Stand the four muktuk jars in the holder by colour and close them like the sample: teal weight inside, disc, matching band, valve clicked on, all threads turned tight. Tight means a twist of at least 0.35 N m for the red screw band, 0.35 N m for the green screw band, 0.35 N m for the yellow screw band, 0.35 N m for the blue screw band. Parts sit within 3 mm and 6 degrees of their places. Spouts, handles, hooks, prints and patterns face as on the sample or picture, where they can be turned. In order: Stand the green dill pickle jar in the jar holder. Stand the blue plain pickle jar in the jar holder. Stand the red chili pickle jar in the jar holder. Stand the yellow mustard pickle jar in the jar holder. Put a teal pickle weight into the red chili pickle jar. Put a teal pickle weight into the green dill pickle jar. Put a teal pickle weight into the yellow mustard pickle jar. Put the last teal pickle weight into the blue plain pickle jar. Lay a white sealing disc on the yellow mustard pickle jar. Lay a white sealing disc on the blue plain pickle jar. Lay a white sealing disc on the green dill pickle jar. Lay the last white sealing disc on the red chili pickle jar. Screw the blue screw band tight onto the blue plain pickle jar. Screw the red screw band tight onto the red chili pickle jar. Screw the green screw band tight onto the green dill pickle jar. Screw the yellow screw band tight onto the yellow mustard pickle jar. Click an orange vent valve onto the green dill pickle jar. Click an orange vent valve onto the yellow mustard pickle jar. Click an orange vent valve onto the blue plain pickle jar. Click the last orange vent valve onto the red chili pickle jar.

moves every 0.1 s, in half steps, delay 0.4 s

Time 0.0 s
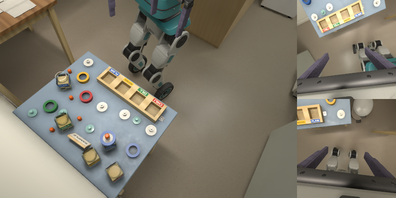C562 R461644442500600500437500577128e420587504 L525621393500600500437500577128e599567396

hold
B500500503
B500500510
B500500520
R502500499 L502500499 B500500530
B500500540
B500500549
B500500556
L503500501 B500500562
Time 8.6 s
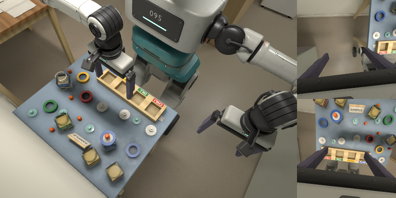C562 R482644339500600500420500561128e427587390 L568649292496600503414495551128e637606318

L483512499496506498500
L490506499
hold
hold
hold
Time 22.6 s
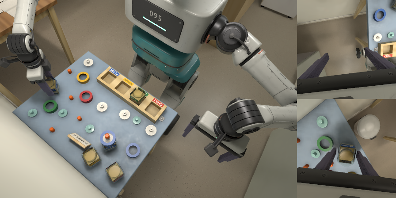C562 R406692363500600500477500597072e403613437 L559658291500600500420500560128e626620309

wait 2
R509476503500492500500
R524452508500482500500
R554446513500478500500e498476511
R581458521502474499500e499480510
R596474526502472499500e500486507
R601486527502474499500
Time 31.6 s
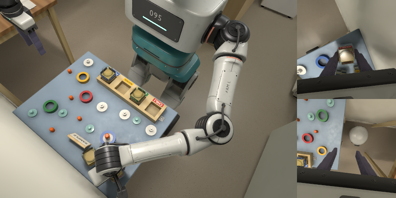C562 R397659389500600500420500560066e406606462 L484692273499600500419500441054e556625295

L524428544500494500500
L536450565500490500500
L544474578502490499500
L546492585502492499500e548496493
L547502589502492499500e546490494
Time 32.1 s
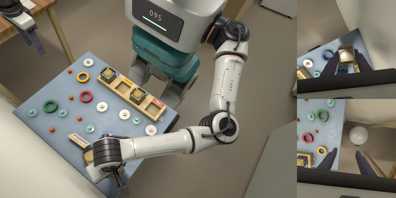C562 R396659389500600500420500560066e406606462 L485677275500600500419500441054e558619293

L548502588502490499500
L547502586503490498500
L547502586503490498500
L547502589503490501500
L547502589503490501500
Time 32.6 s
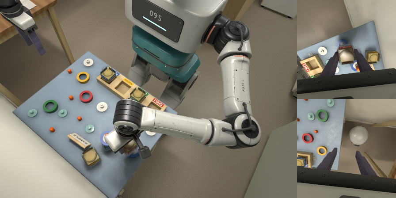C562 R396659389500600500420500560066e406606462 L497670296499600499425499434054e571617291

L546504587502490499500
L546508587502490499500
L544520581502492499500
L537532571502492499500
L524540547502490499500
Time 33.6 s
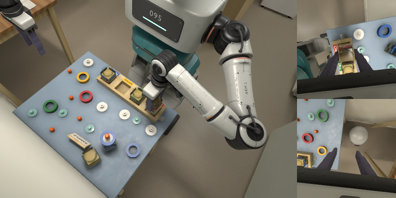C562 R397659389500600500420500560066e406606462 L520678339500600499438499421054e577623292

L499502498
L500506500
L503508501
L502508499
L500508500
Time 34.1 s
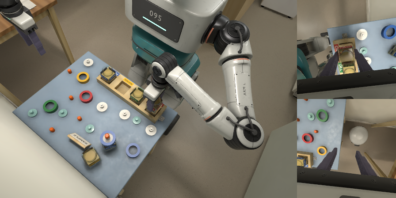C562 R397659389500600500420500560066e406606462 L521681340500600500440500420054e577625292

L500510500
L500510500
L500510500
L500510500
L500510500
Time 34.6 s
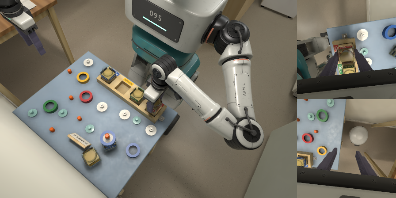C562 R397659389500600500420500560066e406606462 L521683340500600500440500420054e578627292

L500508500
L500508500
L500510500
L500510500
L500506500
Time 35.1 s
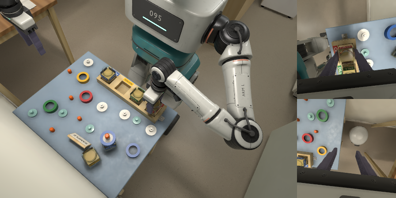C562 R397659389500600500420500560066e406606462 L521687340500600500440500420054e579628293

hold
hold
hold
L500500500500500500512
hold
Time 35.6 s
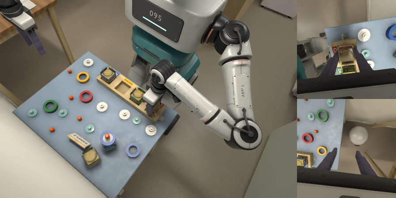C562 R397659389500600500420500560066e406606462 L521689340500600500440500420054e579630293

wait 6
L500476500
L500448500
L497422499
L494410494500500500496e485430488
L480414480498506497500e476406489
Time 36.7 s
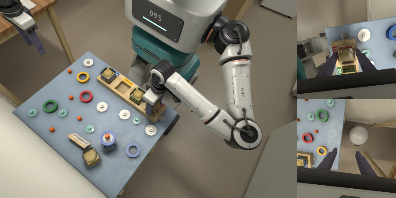C562 R397659389500600500420500560066e406606462 L521689340500600500440500420066e579630293

Re501496502 L461426463497510495500e472408497
L441450450496510493500e467432500
L430476438496510493500e457464504
L427494433496512493500e456484505
L424500432494512494500e455472508
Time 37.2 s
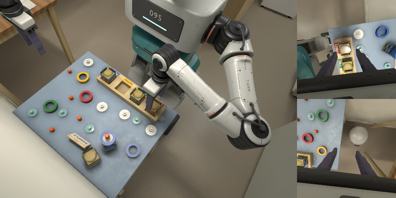C562 R397659389500600500420500560066e406606462 L519669338500600499439499421066e575614290

L424502432492512496500e450474511
L423500431493512497500
L423502431493512497500
L425502430491512497500
L425502430491512497500
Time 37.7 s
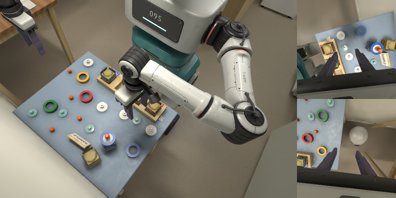C562 R397659389500600500420500560066e406605462 L501662322507600495431501428062e563602292

L424502432493512497500
R500500500 L424508432493512497500
L427516433491512497500
L439540444
L453562457496504501500
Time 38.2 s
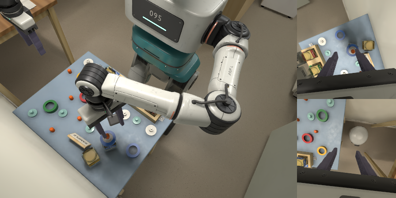C562 R397659389500600500420500560066e406605462 L480661303511599489423501436062e546600297

L472566473
L488554489
L496532498
hold
hold
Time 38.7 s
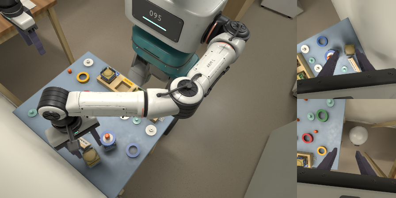C562 R396659389500600500420500560066e406605462 L462669288513598484418501442062e528604308

hold
L502520499
L502540499
L500554500
L500560500
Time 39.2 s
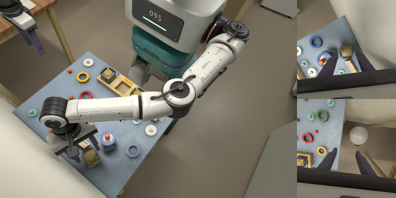C562 R397659389500600500420500560066e406605462 L461676286512598483418500443062e527607309

L501552502
L500536500
L498518501
hold
hold
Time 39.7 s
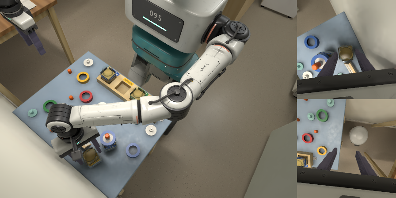C562 R396659389500600500420500560066e406605462 L461687286512598483418500443062e527613309

L502498499500500500483
hold
hold
hold
hold
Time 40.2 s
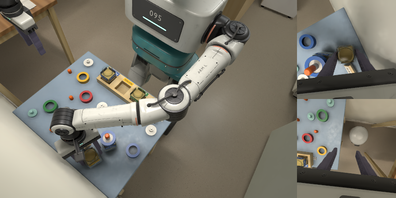C562 R397659389500600500420500560066e406605462 L461692286512598483418500443062e526616310

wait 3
L500474500
L500444500
L497416499
L500400500
L502394503
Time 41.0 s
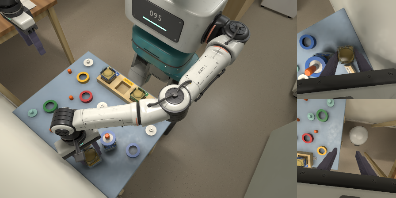C562 R397659389500600500420500560066e406605462 L461691286512598483418500443054e526615309

L504396509
L509410532500496500500
L517430558500490500500
L525466582500488500500
L529496596500488500500e521478488
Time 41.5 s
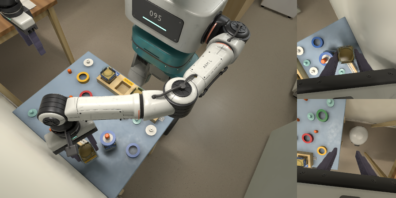C562 R396659389500600500420500560066e406605462 L461669286512598483418500443054e527604309

L532512599501488497500e516482495
L533516601502488499500
L531518602502488499500e501490502
L530518600502488499500e495476511
L530518600502488499500
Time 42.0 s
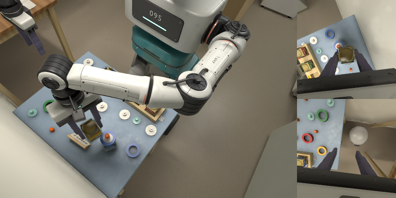C562 R397659389500600500420500560066e406605462 L466655304512598483423499436054e532595306

L531518602502488499500
L531516602502488499500
L530516600502488499500
L529522598502488499500
L527532592500488500500
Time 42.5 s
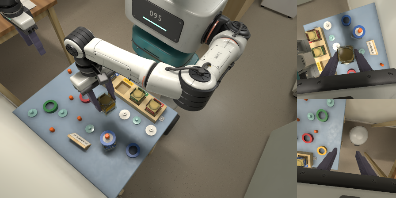C562 R397660389500600500420500560066e406605462 L475660331515598485430499428054e532591308

L523552576
L519568557
L510564534503498501500
L503550515
L499526503
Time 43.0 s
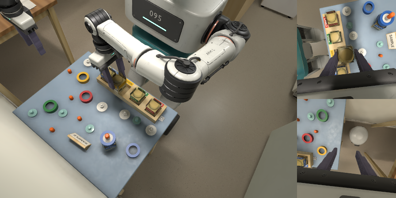C562 R396659389500600500420500560066e406605462 L483666358516598487439499421054e524592314

L500508500
hold
hold
hold
L500502500
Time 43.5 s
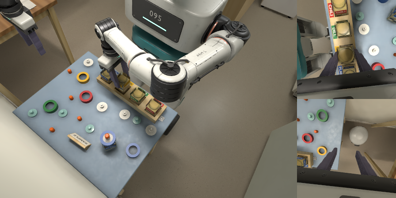C562 R397659389500600500420500560066e406605462 L486681366517598488440500420054e520599317

L502506499
L503508501
L501508502
L500510500
L500510500
L500510500
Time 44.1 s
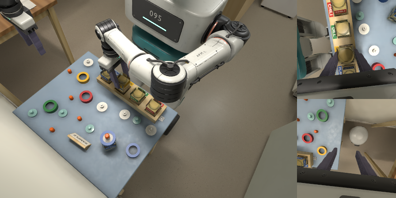C562 R396659389500600500420500560066e406605462 L486682366516598488440500420054e520600316

L500510500
L500510500
L498508501
L498508501
L500510500
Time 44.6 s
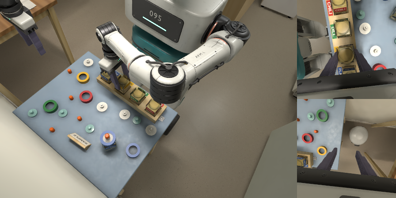C562 R396659389500600500420500560066e406605462 L486685366516598488440500420054e519602317

L502510499
L500508500
L500504500
hold
hold
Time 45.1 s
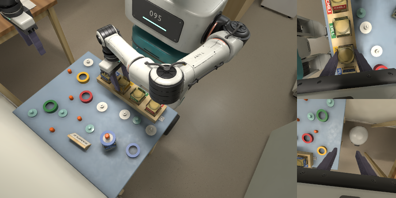C562 R396659389500600500420500560066e406605462 L486688366516598488440500420054e519603317

L500500500500500500512
hold
hold
hold
hold
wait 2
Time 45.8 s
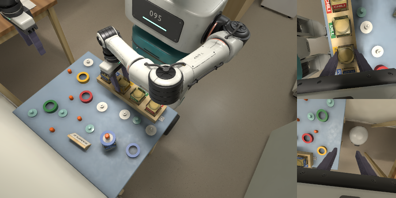C562 R397659389500600500420500560066e406605462 L486689366516598488440500420054e519604317

hold
L499476498
L501448497
L504426495
L507416486501500502466
L518426462502500503500
L529448438503500505500
L537478421506500506500
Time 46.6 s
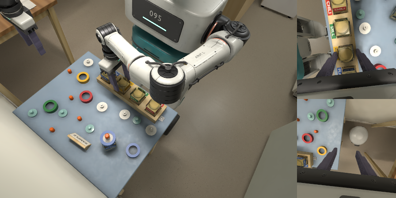C562 R396659389500600500420500560066e406605462 L486683366516598488440500420066e520601316

L539502414506500506500
L541514413503500505500
L539520414503500505500
L536536424504500507500
L531554434504500507500
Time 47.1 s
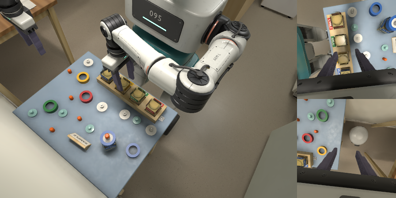C562 R397659389500600500420500560066e406605462 L492667353512599491440500420051e535593305

L521572455504500507500e554536484
L510580475504500507500
L503570491504500507500
L499550498504500507500
L498526501
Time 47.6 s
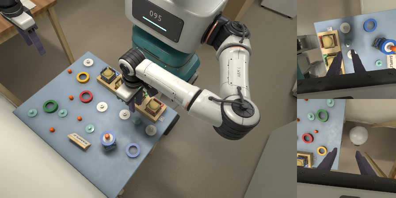C562 R397659389500600500420500560066e406605462 L502676332505600496440500420032e560600293

hold
hold
hold
hold
L500508500
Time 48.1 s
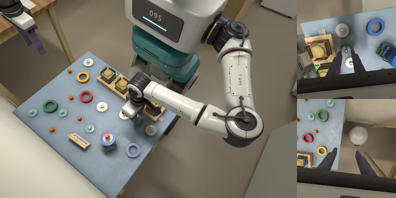C562 R397659389500600500420500560066e406605462 L503692328500600500440500420032e566609291

L502518499
L502520499
L500516500
hold
L500504500
L500500500500500500478
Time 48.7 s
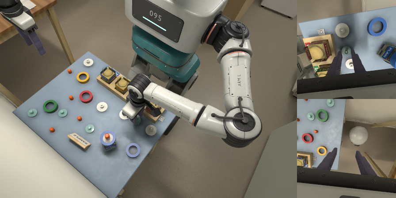C562 R397659389500600500420500560066e406605462 L503694328500600500440500420032e566610291

hold
hold
hold
hold
L500500500500500500496
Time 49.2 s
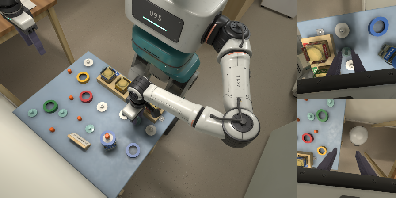C562 R397659389500600500420500560066e406605462 L503696329500600500440500420032e566611291

L500500500500500500496
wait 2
L500472500
L500442500
L501418502
L507404503
L523402513e521444503
L542414527
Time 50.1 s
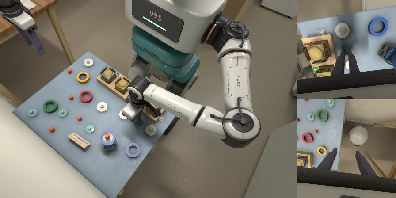C562 R396659389500600500420500560066e406605462 L503693328500600500440500420013e566610291

L564444542
L572476548
L557506536
L534524523
L515522512
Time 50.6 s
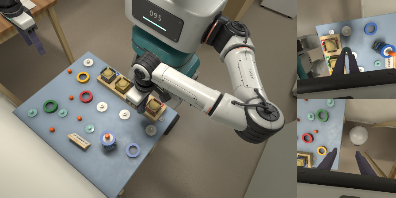C562 R396659389500600500420500560066e406605462 L508669332499600500440499420013e572597292

hold
hold
hold
L500506500
L503512501
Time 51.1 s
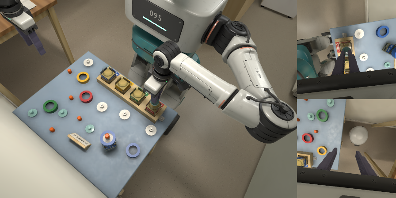C562 R397659389500600500420500560066e406605462 L521669340500600500440500420013e578597291

L503516501
L501516502
L500520500
L500522500
L500518500
L500510500
